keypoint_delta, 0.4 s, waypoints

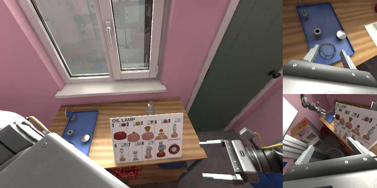R 223 438 135, -83 53 16, 33 24 91, 110. L -493 686 285, 30 75 58, 89 -1 -46, 70. Base. Camera 1575, 0 68 73, 100 0 0

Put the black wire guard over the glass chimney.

R500500500 L508531513497500502496499500 B500500500
